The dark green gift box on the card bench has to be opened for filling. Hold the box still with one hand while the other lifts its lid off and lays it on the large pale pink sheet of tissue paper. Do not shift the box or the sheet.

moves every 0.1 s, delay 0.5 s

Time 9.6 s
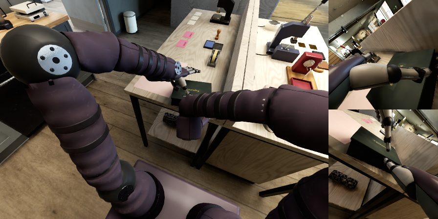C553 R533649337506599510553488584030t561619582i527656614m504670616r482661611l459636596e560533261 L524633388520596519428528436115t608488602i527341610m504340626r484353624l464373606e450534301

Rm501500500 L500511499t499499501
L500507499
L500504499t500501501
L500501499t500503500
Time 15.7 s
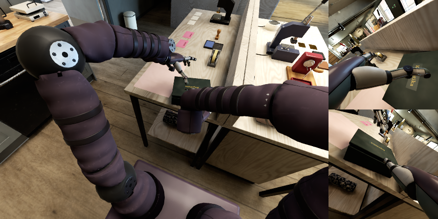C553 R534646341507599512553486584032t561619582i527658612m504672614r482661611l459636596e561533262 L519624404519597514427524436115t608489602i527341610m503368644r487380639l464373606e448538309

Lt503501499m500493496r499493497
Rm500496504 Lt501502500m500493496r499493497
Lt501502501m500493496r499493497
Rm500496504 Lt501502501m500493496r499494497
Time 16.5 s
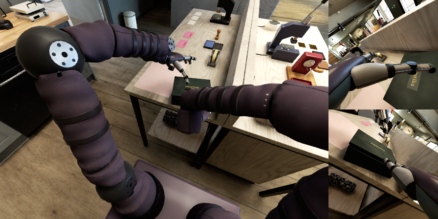C553 R534646342508599512553486584031t561619582i527659610m504671616r482661611l459636596e561533262 L518624404519597514427524436115t616489597i527341610m504356637r485370635l464373606e448538309

Rm500496504 Lm500495495r500497498
Rm500496504 Lt499502500m500496496r500498498
Rm500497503 Lt499502501r500498498
L501500497t499502500r500497498
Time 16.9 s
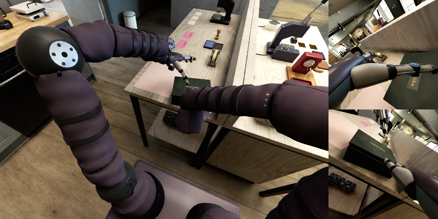C553 R534646342508599512553486584031t561619582i527659610m504670616r482661611l459636596e561533262 L518624404519597514427524436115t617491598i527341610m504347632r484363632l464373606e448538309

L503505494500499500500t499502500m500499500r500496497
L505511489501498500500
L508517483501496500500t499502499r500498498
L510521479502496500500r500498498
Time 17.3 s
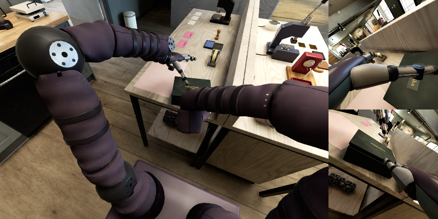C553 R534646342508599512553486584031t561619582i527659610m504670617r482661611l459636596e561533262 L518624404519597514427524436115t617493598i527341610m504341626r484360629l464373606e448538309

L510522478502495500500
L509521480502496500500t498497501
L507517484501496500500t498496501
L505512488501497500500t498495501
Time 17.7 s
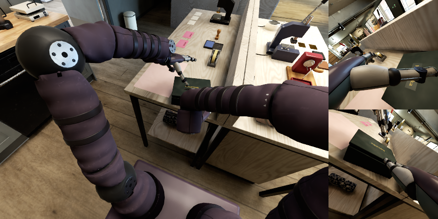C553 R534646342508599512553486584031t561619582i527659610m504671616r482661611l459636596e561533262 L519626403519597514427524436115t616495598i527341610m504339625r484356626l464373606e448538309

Lt498494501
Rm501497503 L501502496t498495501
Lt499496501
Lt499497500
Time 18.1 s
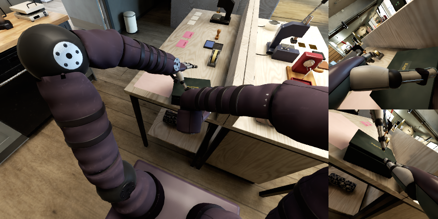C553 R534646342508599512553486584031t561619582i527659610m504671616r482661611l459636596e561533262 L522633396519597517431525432115t614495598i527341610m504339626r484354624l464373606e453536306

Lt500499499
Rm500497504 L500500499t501500499
L499504497501500500500t501500499
L498507496t501501499
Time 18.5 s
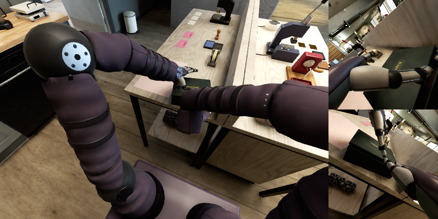C553 R534646342508599512553486584031t561619582i527659610m504670616r482661611l459636596e561533262 L524637394518597518433526431115t611488599i527341610m504339626r484354624l464373606e456535305

L498510496t501502499
R500500498m499497503 L499510498t501502499
R500500497 L500508501
R500500496 L500506504t501501499
R500500495 L501504505
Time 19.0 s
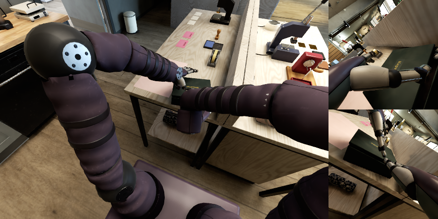C553 R534646342507599512553486584031t561619582i527659610m505671616r482661611l459636596e561533262 L523638393518597519433526431115t612486599i527341610m504339626r484354624l464373606e456535305

R500500494 L501502505
R500500495 L501501503
R500500495 Lt499501501
Rm499497504 L500500500
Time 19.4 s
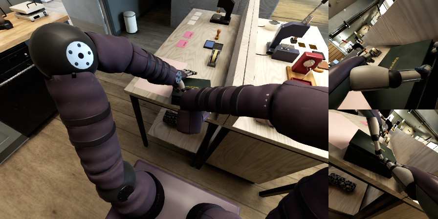C553 R534646341508599512553486584031t561619582i527659610m504671616r482661611l459636596e561533261 L523641393518596519433526431115t613488598i527341610m504339626r484354624l464373606e456536307

hold
Lt499500501
Rm499497503 Lt500499500
Rm499498502
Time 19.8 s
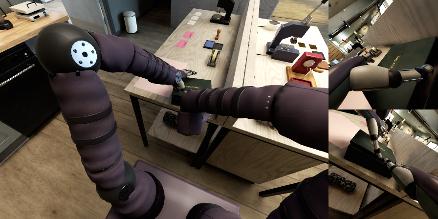C553 R534646340507599512553486584031t561619582i527659610m504671616r482661611l459636596e561533261 L523642395518596519433526431115t613489597i527341610m504339626r484354624l464373606e457537309

Rm499498503
Rm499497503 L501499499501501500500
Rm499498502 L503498500503503500500
Rm499498502 L505497501505505499500
Rm499497503 L506497501505506499500
L506497501504505499500
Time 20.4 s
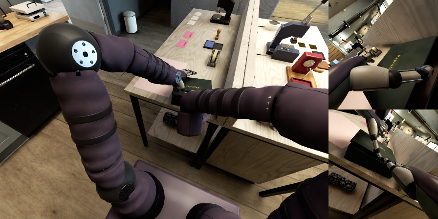C553 R534646339508599512553486584031t561619582i527659610m504671616r482661611l459636596e561533260 L523642395518596519433526431115t613489598i527341610m504339626r484354624l464373606e457537309

Rm499496504
hold
hold
Lm500502502r500503502
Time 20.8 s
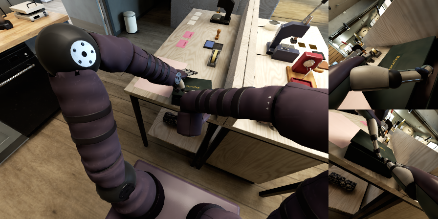C553 R534646339507599512553486584032t561619582i527659610m504671616r482661611l459636596e561533260 L524642396519596521431528434115t613489597i527341610m504339626r484354624l464373606e456537310

Lm500506505r501506504
Lm499506505r501506504
Lm499506505r501506504
Lm499506505r501506504
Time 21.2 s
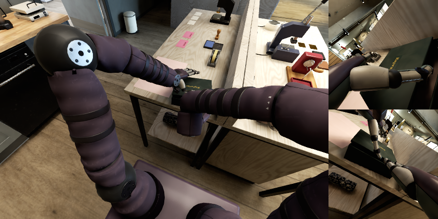C553 R534646339507599512553486584031t561619582i527659610m504670616r482661611l459636596e561533260 L525641396521595524428531438115t613489597i527341610m504339626r484354624l464373606e454538311

Lm500507505r500506504
Rm500498503 Lm500507505r500507504
Lm500507504r500507503
Lm500507504r501507503
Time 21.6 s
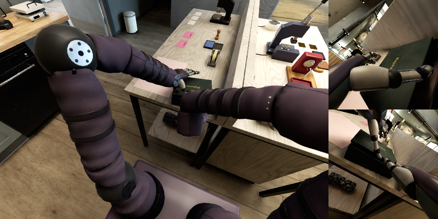C553 R534646339507599512553486584031t561619582i527659610m504670616r482661611l459636596e561533260 L526642396521595524428531438115t613489597i527341610m504345631r485360628l464373606e454538311

Rm500498502 Lm500507504r501507503
Lm500507504r501507503
Lm500506503
Rm499497503 Lr500503501
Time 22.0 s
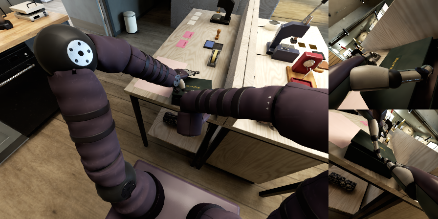C553 R534646339507599512553486584031t561619582i527659610m504671616r482661611l459636596e561533260 L526642396521595524428531438115t613489597i527341610m503354637r486368633l464373606e454538311

Lm500502501r500503500
Lt499500501m500502501
Lm500502500r500503500
Lr500505501
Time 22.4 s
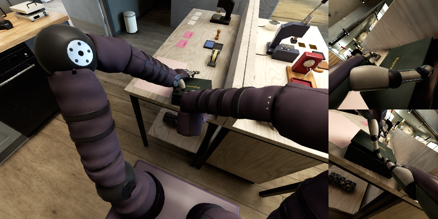C553 R534646339507599512553486584031t561619582i527659610m504671616r482661611l459636596e561533260 L526642396521595524428531438115t613489597i527341610m503363642r487377637l464373606e454538311

Rm500498502 Lm501501500r501505502
Lm501502500r501504501
Lt499499502m501503501r501502501
Lm500503501
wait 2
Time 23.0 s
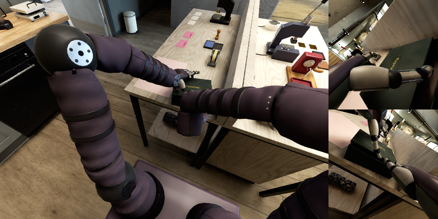C553 R534646339507599512553486584031t561619582i527659610m504670617r482661611l459636596e561533260 L526641396521595524428531438115t613490598i527341610m503367643r486382637l464373606e454538311

hold
Rm500499502
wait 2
Rm500499501
hold
R500500499 L500498499
L500497499
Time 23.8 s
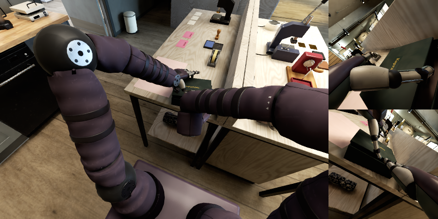C553 R534646339507599512553486584031t561619582i527659610m504671616r482661611l459636596e561533260 L526641396521595524428531438115t613490598i527341610m503369644r486383638l464373606e454538311

L500494499
R500500499 L500491499
L500486499
Rm500498502 L500482500
L497474504501501500500
L493468508
L489470513500502500500
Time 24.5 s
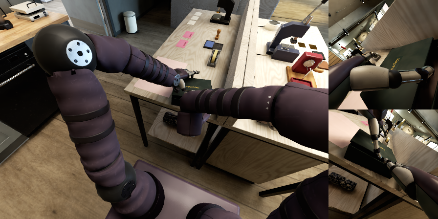C553 R534646339507599511553486584032t561619582i527659610m504671616r482661611l459636596e561533260 L525641396521595523428531438115t613491598i527341610m503369644r486383638l464373606e454538311

L487476515500502500500
L486483516500502500500
L487484516500502500500
L488486515500503499500e485508509
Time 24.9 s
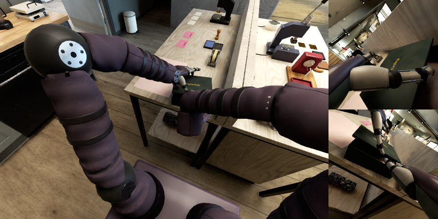C553 R534646339507599512553486584031t561619582i527659610m504671616r482661611l459636596e561533260 L525635397521595524428531438115t613491598i527341610m503369644r486383638l464373606e452537308

L483486521500503499500e485511512
L476486531500504499500
L467488541500505500500
L462493547500505500500
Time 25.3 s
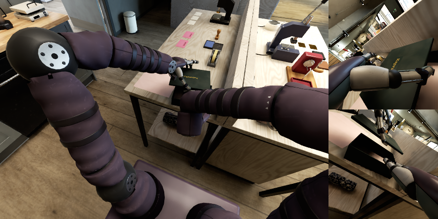C553 R534646339507599512553486584031t561619582i527659610m504671616r482661611l459636596e561533261 L521627402521595523427531440115t613491598i527341610m503370644r486383638l464373606e444538308

Rm499498502 L460499548500505500500
L461506548500505499500
L462514547500505499500
L463521545500505500500
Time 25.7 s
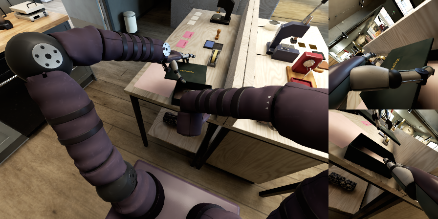C553 R534646339507599512553486584031t561619582i527659610m504671616r482661611l459636596e561533260 L515622409522595523425531442115t613491598i527341610m503370644r486383638l465373606e439542312

Rm500498502 L466529541501504500500
L470537537501504500500
L476543530501504500500
Rm501498503 L482544523500503500500
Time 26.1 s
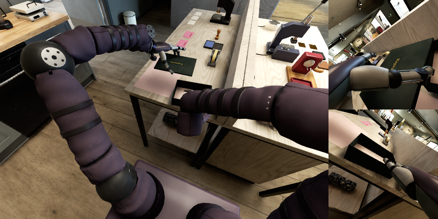C553 R534646339507599512553486584031t561619582i527659610m504671616r482661611l459636596e561533260 L502621426524595521421531447115t613491598i527341610m503370644r486383638l465373606e431552323

L489540514500502500500
L494533508
L498522503
L499511500
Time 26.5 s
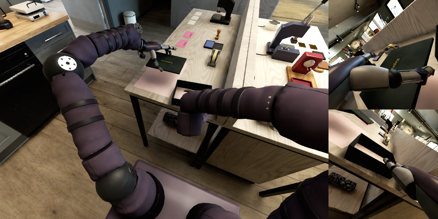C553 R534646339507599512553486584031t561619582i527659610m504670616r482661611l459636596e561533260 L490631441525595520418532452115t613491598i527341610m503370644r486383638l465373606e427567335

Rm500498502 L500503499
hold
hold
hold
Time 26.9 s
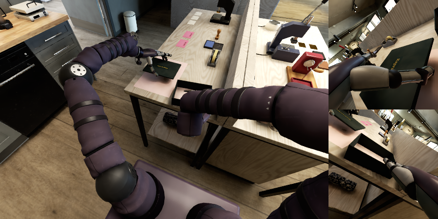C553 R534646339507599512553486584031t561619582i527659610m504671616r482661611l459636596e561533260 L485645448526595518417531455115t613491598i527341610m503370644r486383638l465373606e426579342

hold
L501498499
hold
L501497498
L501498498
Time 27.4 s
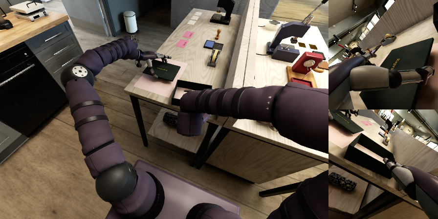C553 R534646339507599512553486584031t561619582i527659610m504671616r482661611l459636596e561533260 L485649448526595519417532455115t613491598i527341610m503370644r486383638l465373606e426581343

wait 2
L501505499
L501511499499500501500
L500515499
L500513499498500501500
Rm500499502 L500510499
L501507499
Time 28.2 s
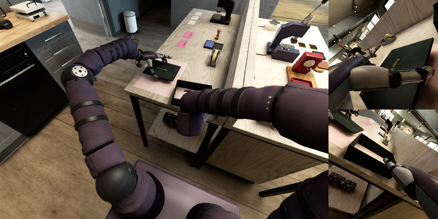C553 R534646339507599512553486584031t561619582i527659610m504671616r482661611l459636596e561533260 L485648448526595519417532455115t613491598i527341610m503370644r486383638l465373606e426581343

hold
Rm500496503
Rm500496504 L500499498
Rm500498502
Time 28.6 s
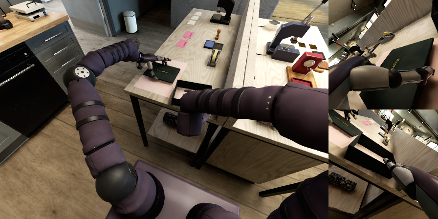C553 R534646339507599512553486584031t561619582i527659610m504671616r482661611l459636596e561533260 L485653448525595517416530454115t613491598i527341610m503370644r486383638l465373606e426583344

Rm500499501
Rm500499500 Lt496502504m500493497r499494498
Lr498493498
Lt496502504m501493496r498493498
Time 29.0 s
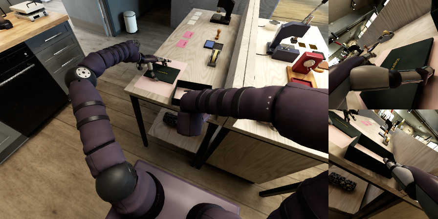C553 R534646339507599512553486584031t561619582i527659610m504670617r482661611l459636596e561533260 L485655448525595517416530454115t613491598i527341610m503370644r486383638l465373606e426584345

Rm500498503 Lt497501504m500493497r498493497
Lm500493496r500493497
Lr500493497
Rm500499501 Lm500496498r500494497
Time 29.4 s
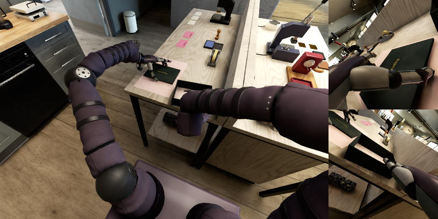C553 R534646339507599511553486584031t561619582i527659610m504670616r482661611l459636596e561533260 L485655448525595517416530454115t611492601i527341610m503366642r486380637l465373606e426584344

Lm500498500r500494497
Lm500499500
Rm500500501 Lm500498499r500497499
Lm500497499r500498499
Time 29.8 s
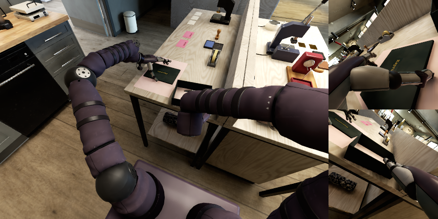C553 R534646339507599511553486584031t561619582i527659610m504670617r482661611l459636596e561533260 L485655448525596516416530454115t609493603i527341610m504357638r484370633l465373606e426583345

Rm500499501 Lm500497499r500498499
Rm500501499 Lm500497499r500498499
Rm500501499 Lm500496498
R501499499m500499501 Lt498501501m500496497r500498499
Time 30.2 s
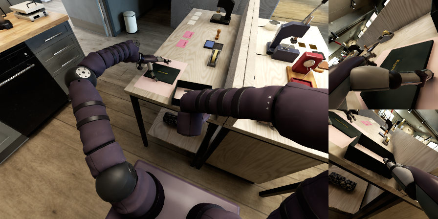C553 R534646339507599511553486584031t561619582i527659610m504670616r482661611l459636596e561533260 L485655448525596516416529454115t609492603i527341610m503354637r484364630l465373606e426584345

R501496499m500500499 L500496499m500495496
R501492498m500500499 L500492498t499500501m500496497r500498499
R500488495m500499500 L500483497t501500500m500498499
R499486490m500499501 L500474495t501500499m500498498r500497498
R497486480 L500463495t501499498m500498497r500496497
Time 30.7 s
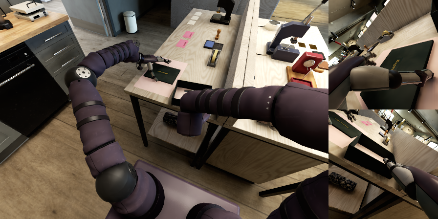C553 R534646339507599511553487584032t561619582i527659610m504672615r482661611l459636596e561533260 L485655448525596516416529454115t609492603i527341610m503348634r484361629l465373606e426583345

R495487469 L501455494r500496497
R493488462 L500449489t501499498m501498497
R493490459 L499447482t502499498m501498497r500499499
R493492462 L498452477m500499498e494472478
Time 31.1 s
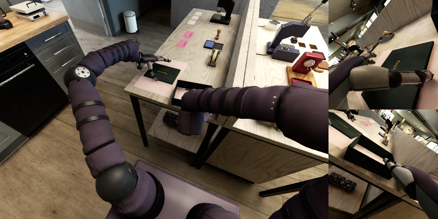C553 R534644339507599511553487584032t561619582i527659610m504671615r482661611l459636596e562532258 L485653448525596516416530454115t608493603i527341610m503343631r484359628l465373606e426582344

R494493467 L497460475t502500498r500500499
R496495475 L498472477t501500499
R498496482 L499481482
L500490488t499500501
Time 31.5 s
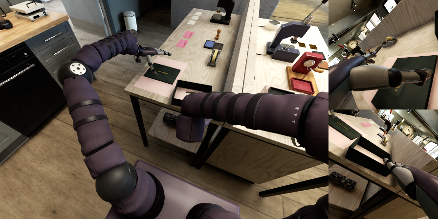C553 R532640330507599512553486584031t561619582i527659610m504671616r482661611l459636596e565531250 L485639446525595517416530454115t610491601i527341610m504341627r484354625l464373606e427575340

R500498495 Lt498501502
R500499498
hold
hold
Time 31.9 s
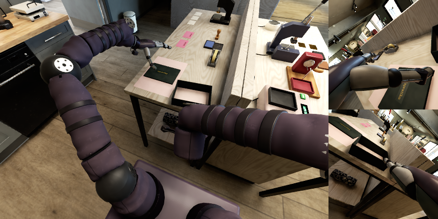C553 R530637319507599512553486584031t561619582i527659610m504671616r482661611l459636596e568530243 L483625438525595517416530454115t612491599i527341610m504340626r484354624l465373606e425565332

hold
hold
hold
hold
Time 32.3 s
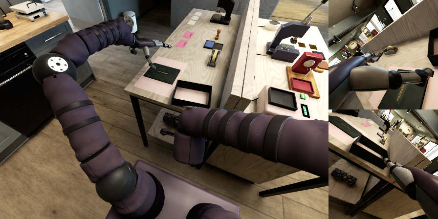C553 R530637317507599511553487584031t561619582i527659610m504671616r482661611l459636596e568530241 L483623436525595517416530454115t610492601i527341610m504340626r484354624l465373606e424563330

hold
hold
hold
hold
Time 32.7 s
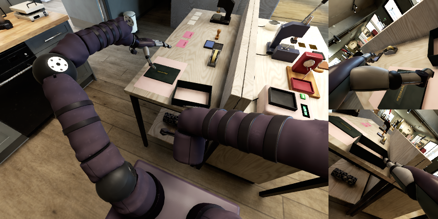C553 R530637316507599511553487584031t561619582i527659610m504671616r482661611l459636596e568530241 L483623436525595517416530454115t610492601i527341610m504340626r484354624l465373606e424563330

hold
hold
hold
hold
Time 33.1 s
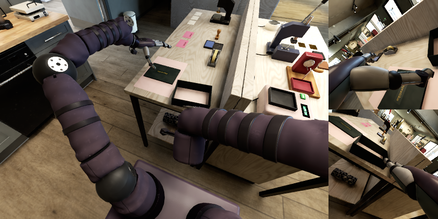C553 R530637316507599511553487584031t561619582i527659610m504671616r482661611l459636596e568530241 L483623436525595517416530454115t610492601i527341610m504340626r484354624l465373606e424563330

done
